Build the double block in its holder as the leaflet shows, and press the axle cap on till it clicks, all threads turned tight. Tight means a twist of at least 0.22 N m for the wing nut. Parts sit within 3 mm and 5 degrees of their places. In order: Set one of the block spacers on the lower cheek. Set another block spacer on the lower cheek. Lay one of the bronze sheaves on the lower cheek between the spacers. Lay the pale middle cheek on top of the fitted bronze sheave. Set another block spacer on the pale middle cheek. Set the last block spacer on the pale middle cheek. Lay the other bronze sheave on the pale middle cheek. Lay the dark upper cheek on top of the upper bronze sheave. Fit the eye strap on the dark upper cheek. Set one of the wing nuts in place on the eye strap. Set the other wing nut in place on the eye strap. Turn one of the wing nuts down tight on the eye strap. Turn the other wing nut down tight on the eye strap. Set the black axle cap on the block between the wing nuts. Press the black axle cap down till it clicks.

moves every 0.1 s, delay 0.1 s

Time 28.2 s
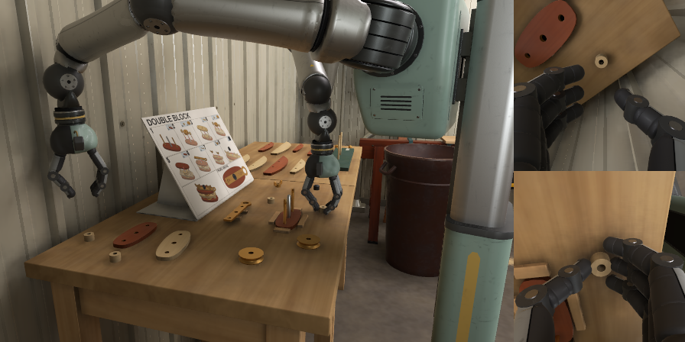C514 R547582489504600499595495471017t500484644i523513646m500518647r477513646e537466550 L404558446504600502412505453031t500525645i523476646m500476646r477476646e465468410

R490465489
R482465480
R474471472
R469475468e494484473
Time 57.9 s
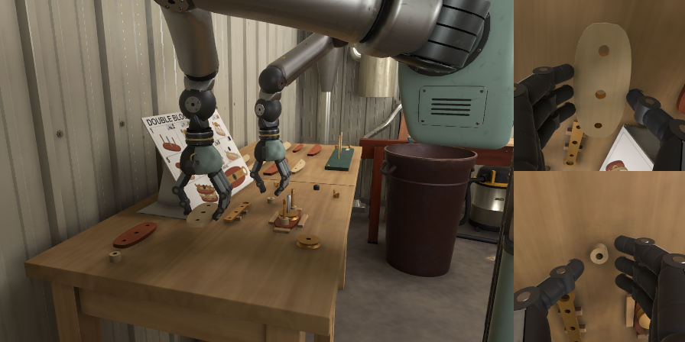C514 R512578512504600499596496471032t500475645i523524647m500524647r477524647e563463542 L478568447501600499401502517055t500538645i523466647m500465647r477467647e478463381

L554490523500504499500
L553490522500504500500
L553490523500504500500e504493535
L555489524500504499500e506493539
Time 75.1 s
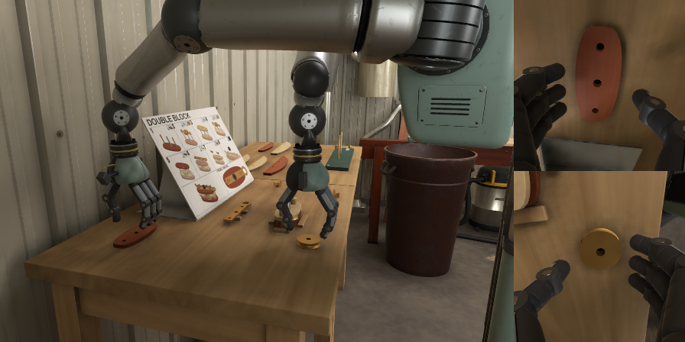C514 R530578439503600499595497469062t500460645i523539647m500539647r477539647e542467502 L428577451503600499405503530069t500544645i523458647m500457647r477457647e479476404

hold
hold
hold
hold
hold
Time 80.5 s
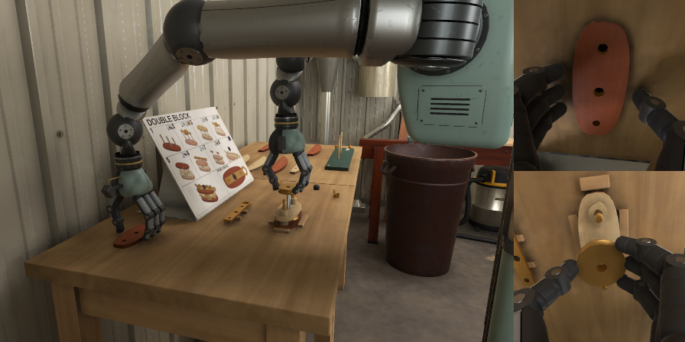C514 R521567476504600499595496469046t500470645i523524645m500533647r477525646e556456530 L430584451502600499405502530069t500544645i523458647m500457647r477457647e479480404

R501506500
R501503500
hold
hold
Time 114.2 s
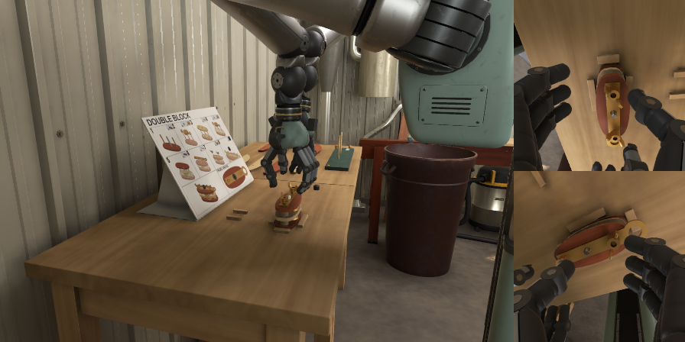C514 R526558489488598482552522582058t500462645i523536647m500537647r477536647e578456553 L521559458502600498412502548059t500539645i523462646m500462646r477463646e482456404

R509517525492476504500 L503506504
R505515514495486502500
R502509505498493501500
hold
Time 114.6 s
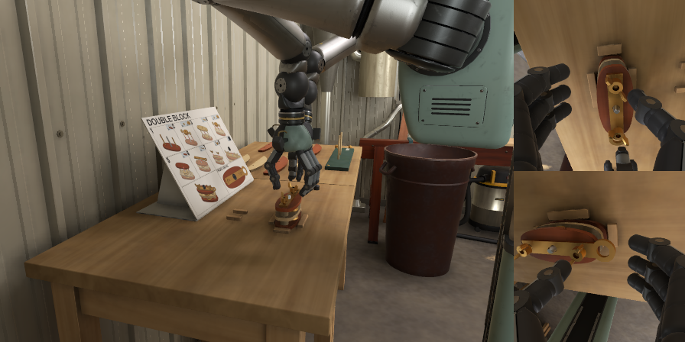C514 R529564496490595470529531590059t500461645i523537647m500538647r477538647e588463561 L522561460502600499413502549059t500539645i523462646m500462646r477463646e483457406

hold
hold
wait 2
R500499499
R499499498
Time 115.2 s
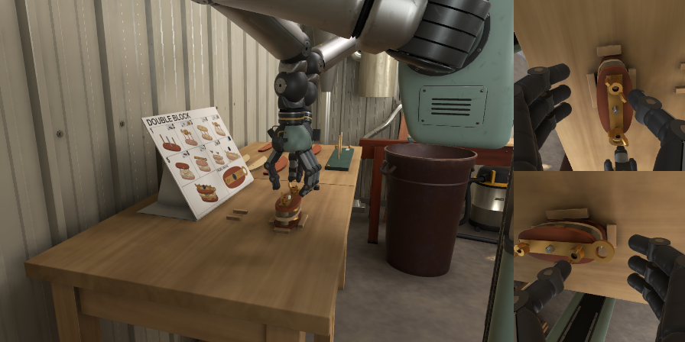C514 R528564496490595470529531590059t500461645i523537647m500538647r477538647e588463560 L522561460502600499413502549059t500539645i523462646m500462646r477463646e483457406

hold
hold
hold
R502505499 L501505500
R503511499 L501512500
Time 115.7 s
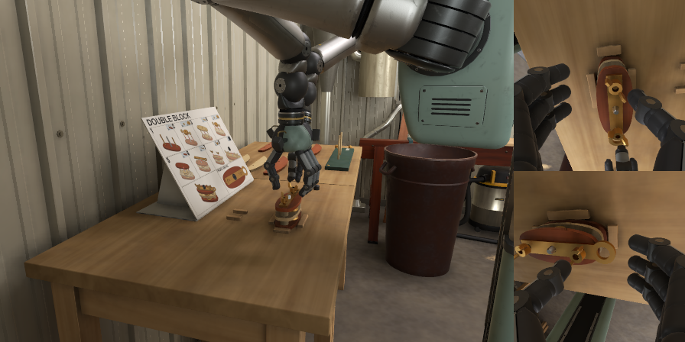C514 R528564496490595470529531590059t500461645i523537647m500538647r477538647e588463560 L522561460502600499413502548059t500539645i523462646m500462646r477463646e483457406

R502513500 L501515500
R502512502 L501513500
R502510502 L501507499
R502509502
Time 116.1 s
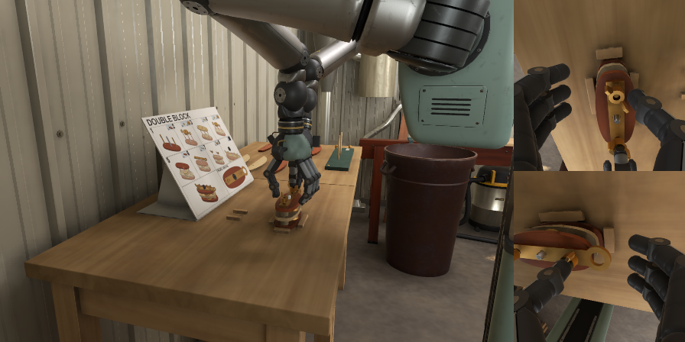C514 R529570496490595470529531590060t500461645i523537647m500538647r477538647e587466561 L522566460502600499413502548059t500539645i523462646m500462646r477463646e482461408

R502508501
hold
hold
Rt500504501
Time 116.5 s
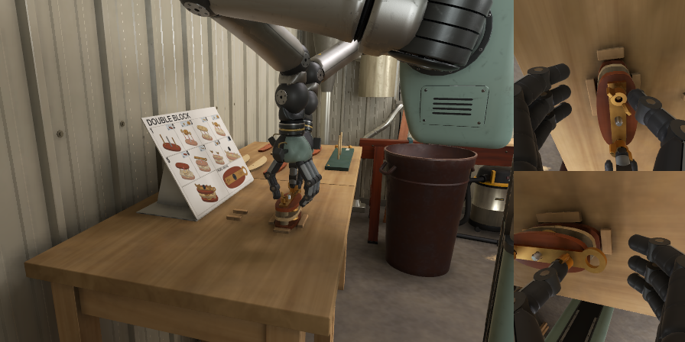C514 R529570497489594468529533590063t500457644i523537647m500538647r477538647e588467562 L522567460502600499413502549059t500539645i523462646m500462646r477463646e482461408

Rt500505501
Rt500506501
hold
Rt500507501
hold
Rt500507501
R502507499t500508501
hold
Rt500508500 L501499502
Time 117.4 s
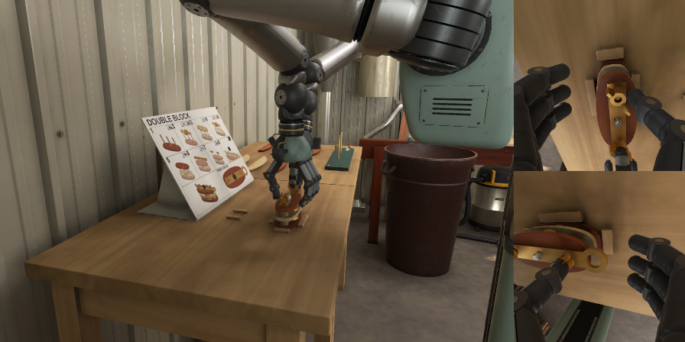C514 R529570497489594468528534590062t500458645i523537647m500538647r477538647e589468562 L522567460502600499413502548059t500539645i523462646m500462646r477463646e482461408

L504499508
Rt500509500 L510500511
R502507500 L519500509
L524500500
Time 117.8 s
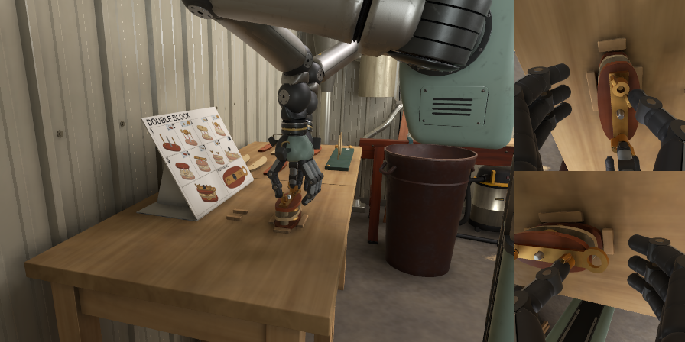C514 R529570497489594468528534590061t500459645i523537647m500538647r477538647e589468562 L526567464501600499412502548061t500541645i523462646m500462646r477463646e484462414

L522500487
Rt500509500 L511500478
L497500474t500496500e494497481
Rt500510499 L484500478
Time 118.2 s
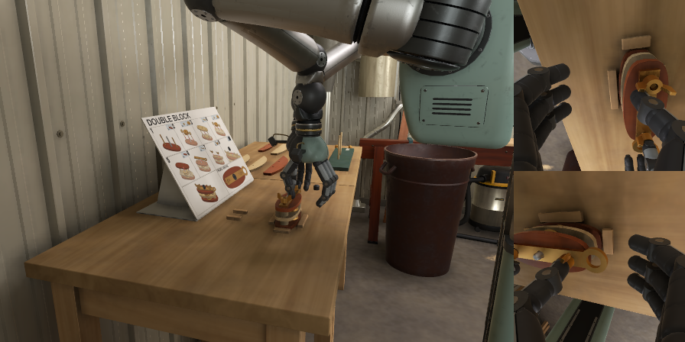C514 R529570497489594468528534590062t500459645i523537647m500538647r477538647e589468562 L531567457502600499413502549060t500541645i523462646m500462646r477463646e483462412

L475500490
Rt500510499 L476500505
Rt500510500 L483500518
L496500524t500503500
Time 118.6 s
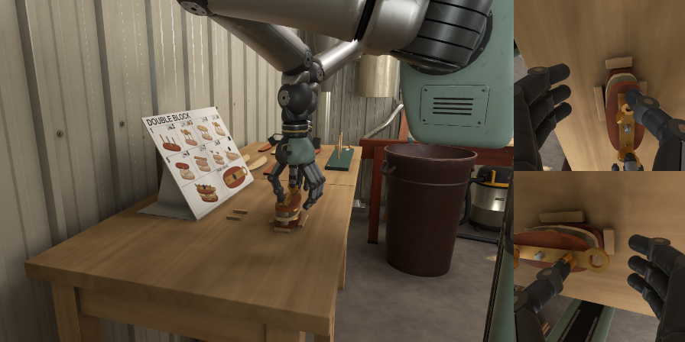C514 R529570496489594468529534590060t500460645i523537647m500538647r477538647e589467562 L522567458502600499413502549056t500536645i523462646m500462646r477463646e481462407

Rt500509500 L511500523t500504500
L521500513t500504500
L526500499t500503500
L521500486
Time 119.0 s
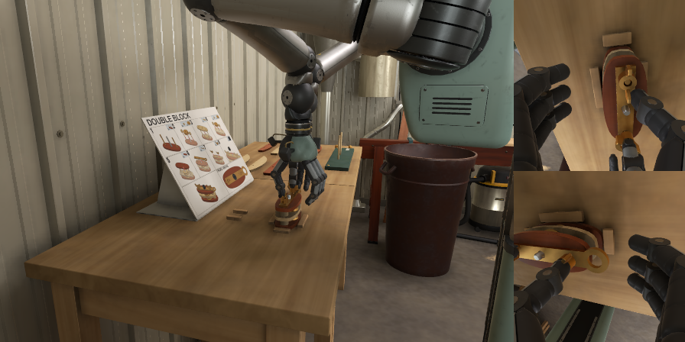C514 R529570497489594468528534590061t500460645i523537647m500538647r477538647e589467562 L529567463501600499412502548062t500543645i523462646m500462646r477463646e484463415

L511500477t500498500e497498491
L497500475t500496500
Rt500511500 L482500477t500495500
L475500490
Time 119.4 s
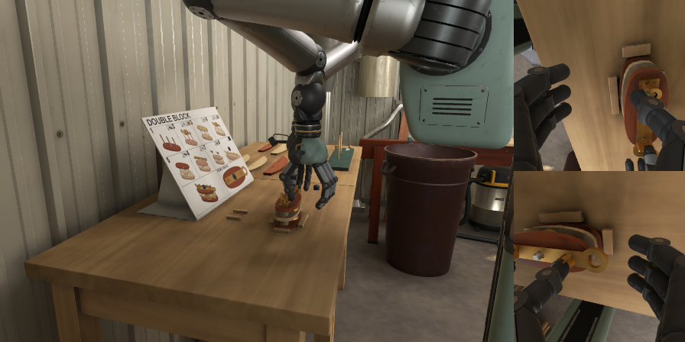C514 R529570497489594468529534590061t500459645i523537647m500538647r477538647e589468562 L529567455502600499413502549059t500539645i523462646m500462646r477463646e482462409

Rt500512499 L475500505
L484500518
L497501525
L511500522t500504500
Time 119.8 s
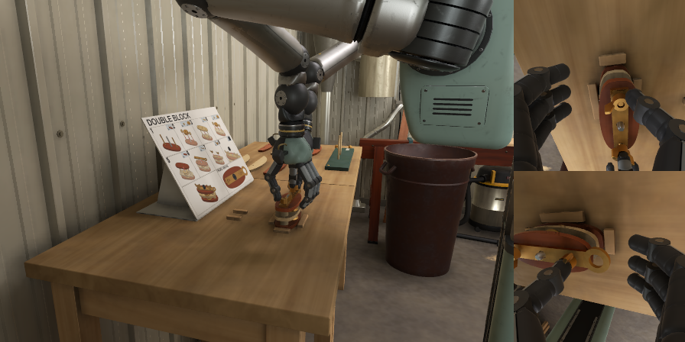C514 R528570496489594468528534590059t500461645i523537647m500538647r477538647e589468562 L522567461502600499413502548057t500537645i523462646m500462646r477463646e482462409

L523500513
Rt500510500 L526500499t500502500e506499516
L521500485
L509500477
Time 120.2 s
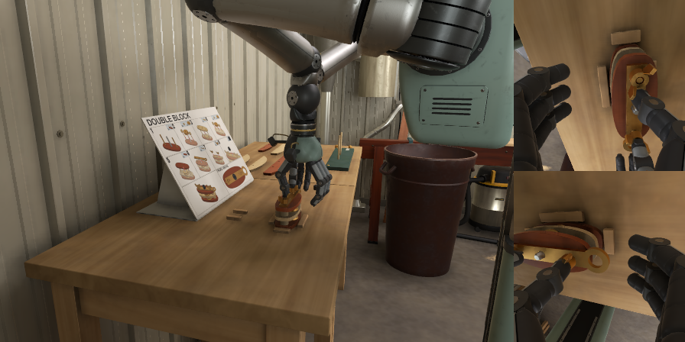C514 R529570497489594468528534590061t500460645i523537647m500538647r477538647e589467562 L531567461501600499413502548064t500544645i523462646m500462646r477463646e484462415

L496500474t500496500
L482500478
Rt500512499 L474500491t500497500
L476501506
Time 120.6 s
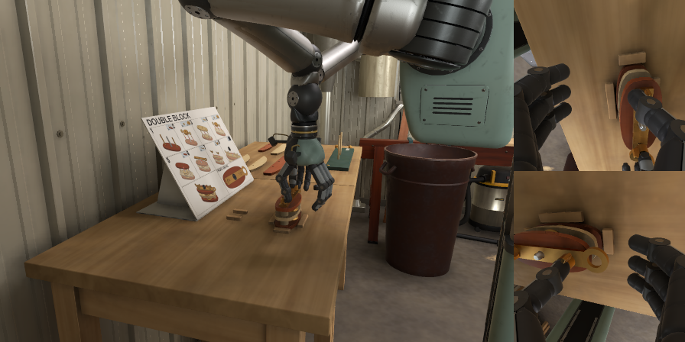C514 R529570496489594468529534590060t500460645i523537647m500538647r477538647e589467562 L526567454502600499413502549057t500538645i523462646m500462646r477463646e481462406

L484501520t500501501
L498500525t500503501
L512500522t500504501
L522500511
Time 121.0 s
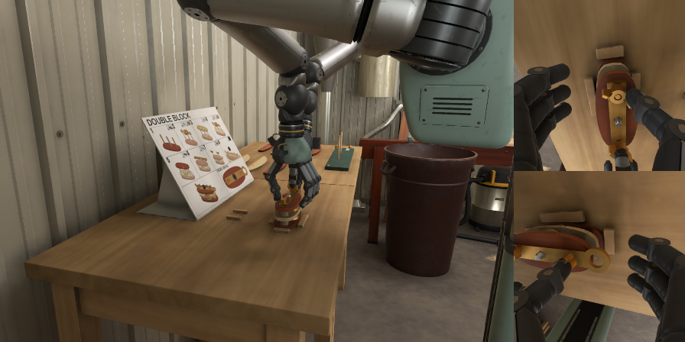C514 R529570496489594468528534590060t500461645i523537647m500538647r477538647e589467562 L524568463502600499412502548059t500539645i523462646m500462646r477463646e483463412

L526499498t500502500e506498515
L521499485
L509500476t500497499
L495501475
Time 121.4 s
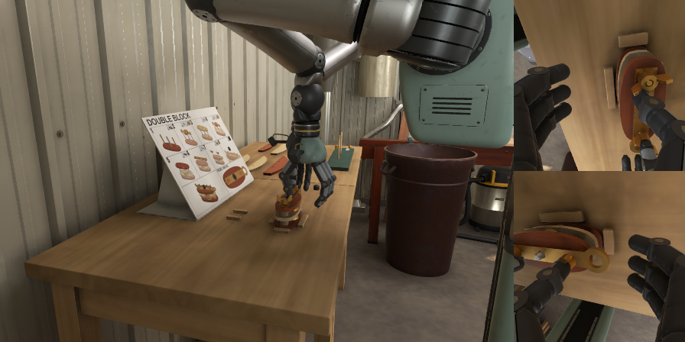C514 R529570497489594468528534590061t500460645i523537647m500538647r477538647e588467562 L532568460502600500413502549063t500543645i523462646m500462646r477463646e483463414

L480501478t500496499
L475500493
L476500508
L484500518
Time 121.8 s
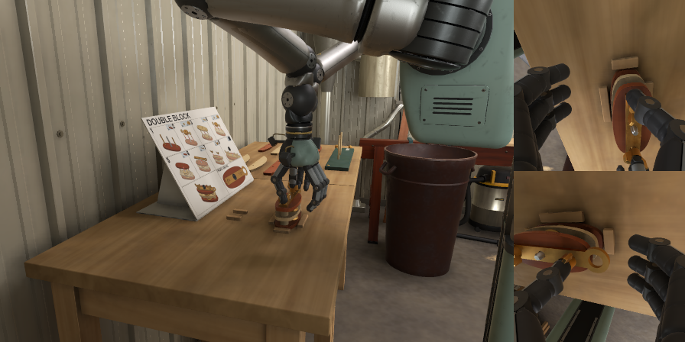C514 R529570496489594468529534590060t500461645i523537647m500538647r477538647e589467562 L523568456502600499413502549057t500537644i523462646m500462646r477463646e481463406

L497500521t500503501
L506500518
L509500512t500503501
L507499506t500502500
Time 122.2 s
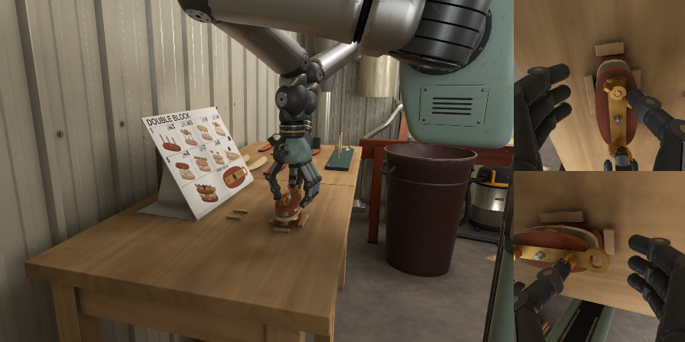C514 R529570496489594468528534590060t500460645i523537647m500538647r477538647e589467562 L523568463502600499412502548060t500540645i523462646m500462646r477463646e483463412

L504499502t500501500
hold
Lt500499500
Lt500498500
Rt500510500 L502495500t500500499i500503500m500503500r500503500
L502486500i500507500m500507500r500507500
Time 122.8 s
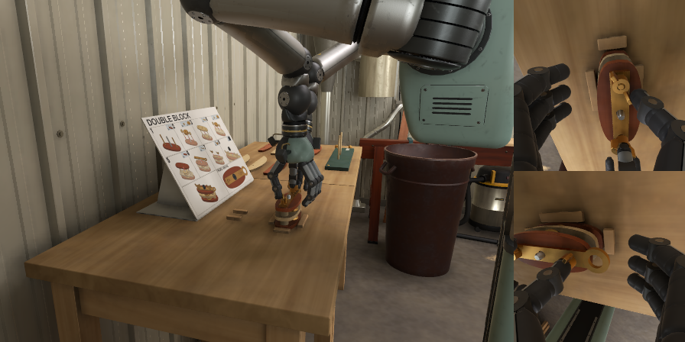C514 R529570496489594468528534590060t500460645i523537647m500538647r477538647e589467562 L524568464502600499412502548062t500542645i523462646m500462646r477463646e483463413

L497483502500493500500i500510500m500510500r500510500e501487495
L489488505500480499500t500499500i500511500m500511500r500511500e500493493
Rt500511500 L485496507500474499500t500501500i500512500m500512500r500512500
L487505506500478499500t500496500i500501500m500501500r500501500
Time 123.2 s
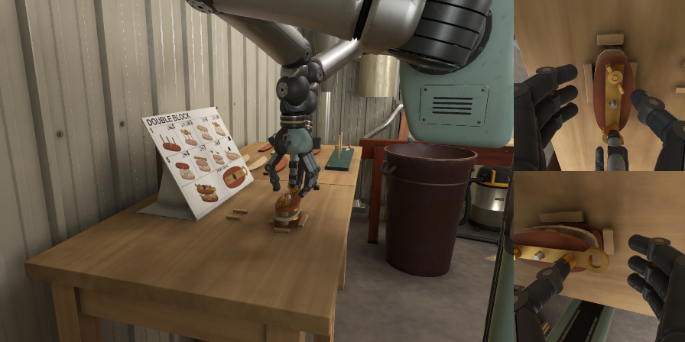C514 R529570497489594468528534590060t500460645i523537647m500538647r477538647e589468562 L521562466502600500405502531051t500542644i523473646m500473646r477473646e483460410

L492511504500487499500t500487499i500502499m500502499r500502499
L497515501500495500500t500497500i500502500m500502500r500502500
L500513500t500497500i500504500m500504500r500504500
L501505500500500500500t500496501i500504501m500504501r500504501
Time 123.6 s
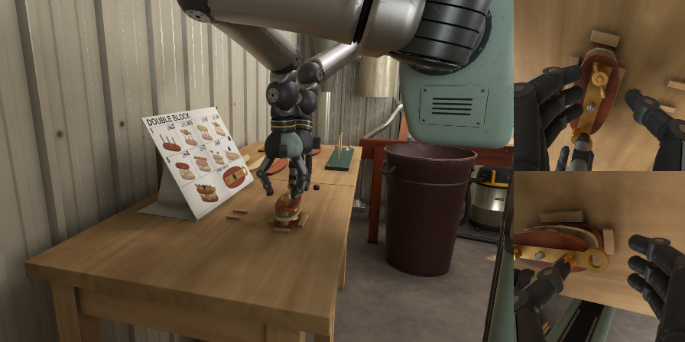C514 R529570497489594468528534590060t500460645i523537647m500538647r477538647e589467562 L518568467503600500401503514041t500536644i523477646m500477646r477477646e482465411

Lt500492500i500503500m500503500
L500500499t500489500r500502500
Rt500511499 Lt500488500
Lt500494499i500504499m500504499r500504499
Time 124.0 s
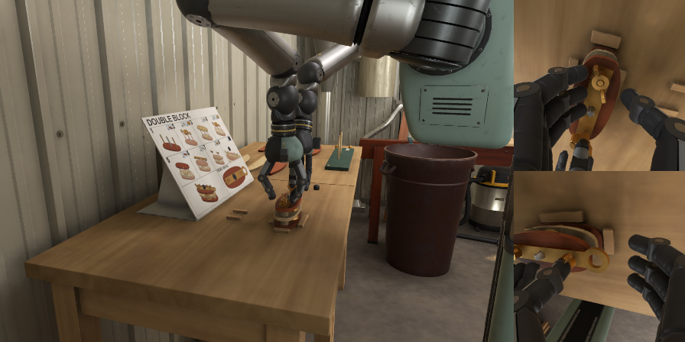C514 R529570497489594468528534590060t500460645i523537647m500538647r477538647e589467562 L518568467503600500401503514030t500528645i523480646m500480646r477480647e482465411

Lt500488496i500509498m500509498r500509498
Lt500499500i500502500m500502500r500501500
L501499499500502500500t500498501i500503501m500502501r500502501
L501499499500503500500t500499502i500502501m500502501r500503501
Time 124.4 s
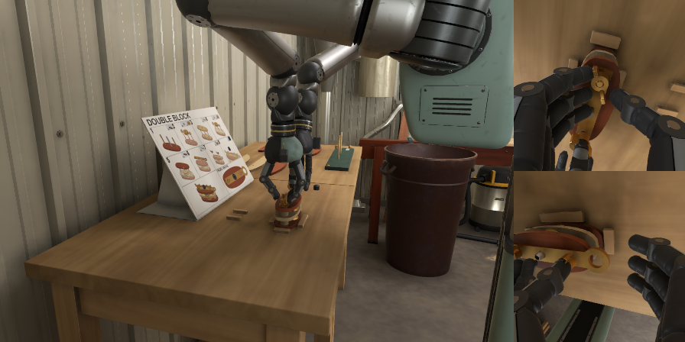C514 R529570496489594468528534590060t500461645i523537647m500538647r477538647e589467562 L518568467503600500401503514017t500520643i523485646m500485646r477485646e482465410

L500500500500503500500i500503500m500504500
L500500500500504500500t500496501i500505500m500505500r500505500
L501500499500505500500t500496500i500500501m500504500r500505500
L501500499500507500500t500495500i500499500m500504500r500505500
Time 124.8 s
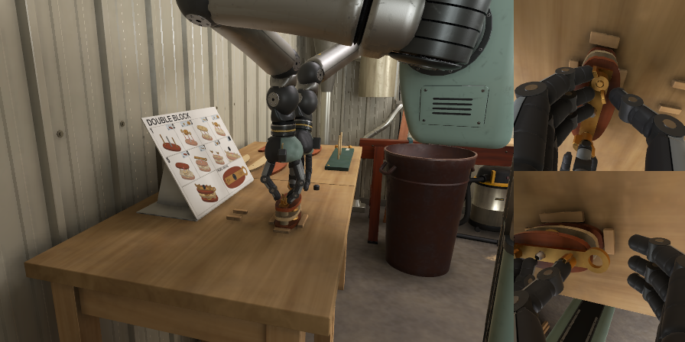C514 R529570496489594468528534590060t500461645i523537647m500538647r477538647e589467562 L519568467504600499402504520012t500518645i523486647m500489646r477489647e482465411

L502500499500515500500t500495500i500500499m500505500r500505500
L503500499500524501500t500498500i500503499m500501500r500501500
Rt500510499 L505500498500534501500t500490496i500509497m500504498r500504498e504491507
L505500497500541500500t500482491i500513496m500508496r500508496e505489507
